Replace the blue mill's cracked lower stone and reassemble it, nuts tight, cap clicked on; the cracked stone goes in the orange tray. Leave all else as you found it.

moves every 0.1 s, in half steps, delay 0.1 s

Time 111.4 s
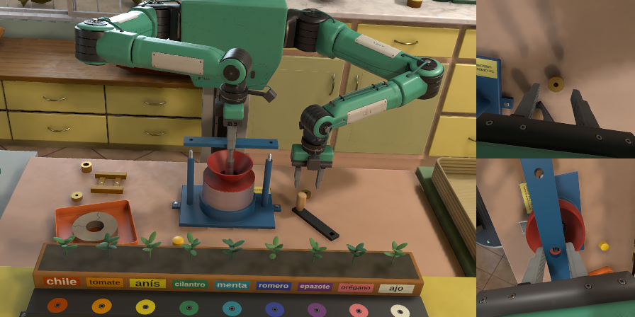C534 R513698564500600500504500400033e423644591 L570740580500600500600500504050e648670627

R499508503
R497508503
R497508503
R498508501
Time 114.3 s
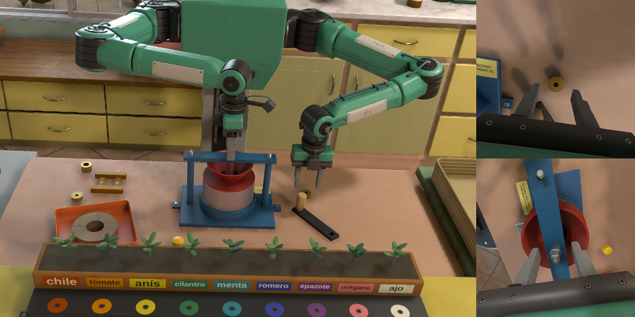C534 R513704564500600500504500400050e423648590 L570740580500600500600500504050e648670627

R471460503500492500500
R442474503500484500500e453488517
R415488504500478500500
R398496503500474500500
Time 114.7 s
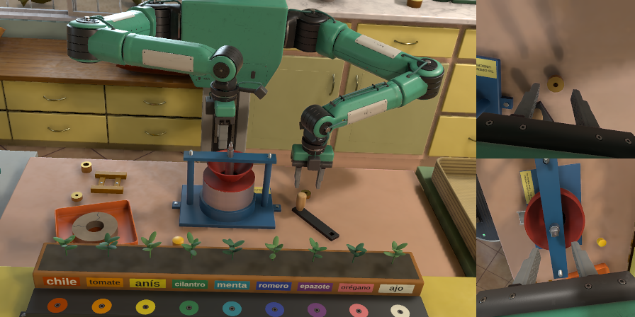C534 R505697564500600500512500401050e417644593 L570740580500600500600500504050e648670627

R394498502500472500500
R394500502500472500500
R394500502500472500500
R392498503501472502500e425510547
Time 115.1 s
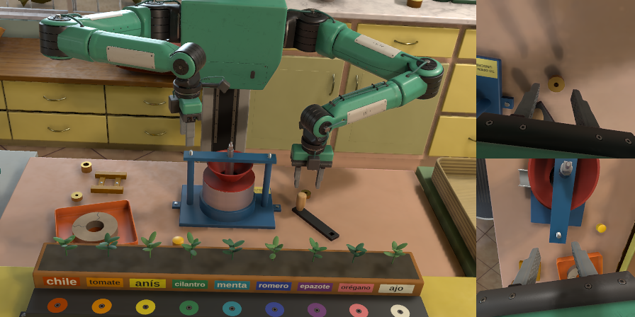C534 R482697564500600500533499406050e398646601 L570740580500600500600500504050e648670627

R392498505501472502500e424508553
R394498504500474500500e429510556
R394500502500474500500
R394498502501472502500
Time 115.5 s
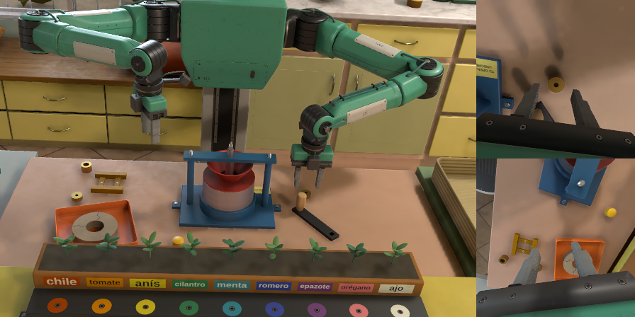C534 R458697564501600500552499414050e381649612 L570740580500600500600500504050e648670627

R394498504501472502500
R394500504501472502500
R396504501498472501500
R398512503498472501500e459512557
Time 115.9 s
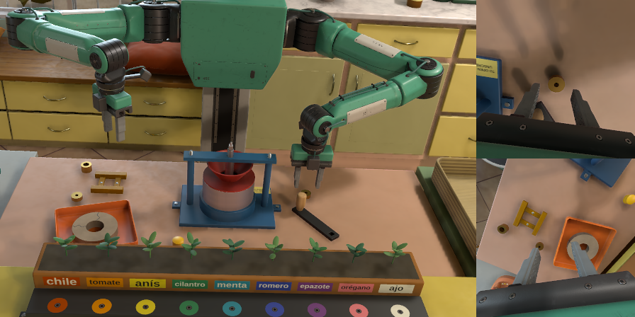C534 R435697564501600500569500427050e368652626 L570740580500600500600500504050e648670627

R403530503501472502500
R413548502501472502500
R431572501501472502500
R448586502501472502500
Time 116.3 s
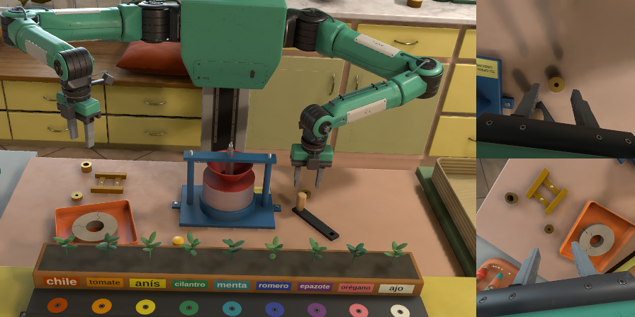C534 R415705563500600500583500444050e359657638 L570740580501600500600499504050e648670627

R469596501500472500500
R486600502498472501500
R496600501498472501500e502522493
R503592501500476500500
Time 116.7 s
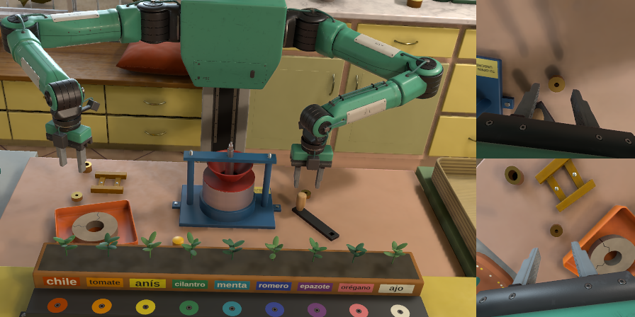C534 R409727564500600500593500463050e357663642 L570740580501600500600499504050e648670627

R503570501500482500500
R501546502498490501500
R501520502498496501500
hold
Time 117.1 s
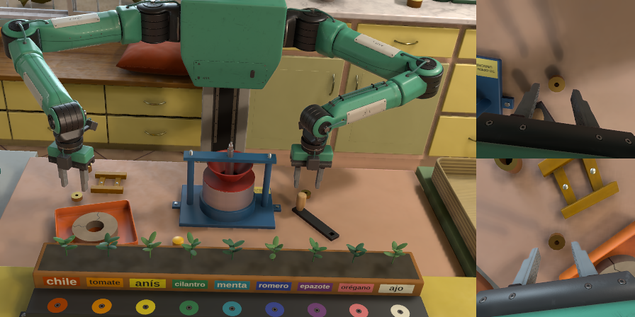C534 R409741563500600500596500474050e358667640 L569740580501600500600499504050e648670627

hold
R501498502
hold
hold
R503496501
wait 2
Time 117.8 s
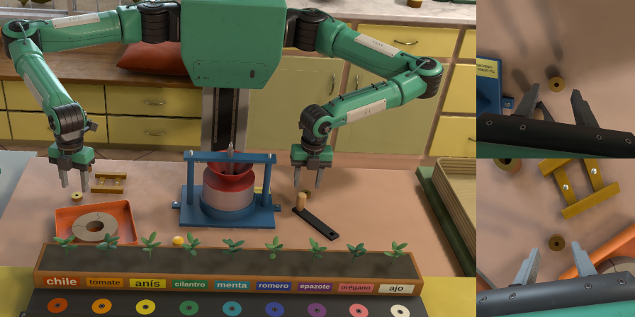C534 R409742563500600500596500474050e358667640 L570740580501600500600499504050e648670627

R503498501
hold
hold
R501510502 L501510502
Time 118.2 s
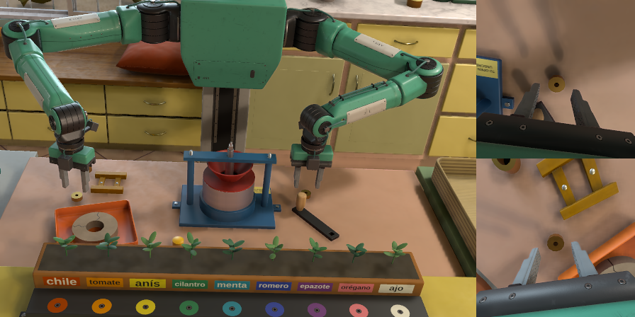C534 R409742563500600500597500474050e358667640 L570740580501600500600499504050e648670627

R501520502 L501520502
R501528502 L501528502
R500528500 L501530502
R501526502 L501526502
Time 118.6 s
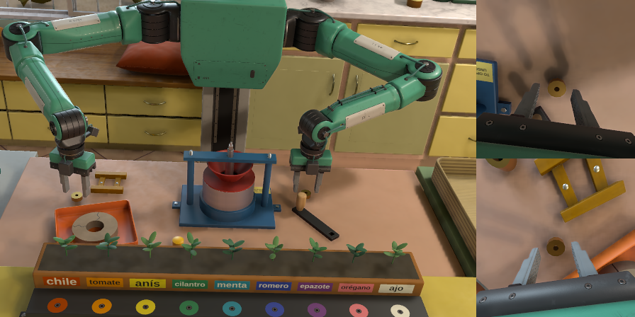C534 R409747563500600500596500474050e358669640 L569745580501600500600499504050e648672627

R503520501 L501520502
R503510501 L501512504
R501504502
L501500502
